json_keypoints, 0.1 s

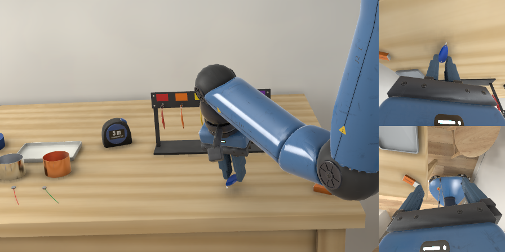R 455 46 93, 3 4 -100, 10 -99 -3, 94. L 501 344 39, 28 -19 -94, 57 82 0, 19. Camera -517 567 537, 93 -12 -35, -15 -99 -5
{"right": {"points": [451.1, 42.0, 213.1, 448.8, 103.0, 95.1, 460.5, -10.3, 91.3]}, "left": {"points": [466.8, 367.0, 152.0, 512.0, 359.8, 39.3, 490.0, 327.8, 39.3]}}

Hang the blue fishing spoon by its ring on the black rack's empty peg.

{"right": {"points": [450.9, 41.7, 213.1, 448.7, 102.8, 95.1, 460.4, -10.5, 91.3]}, "left": {"points": [467.8, 362.6, 185.8, 510.6, 352.5, 73.7, 501.6, 334.5, 73.7]}}
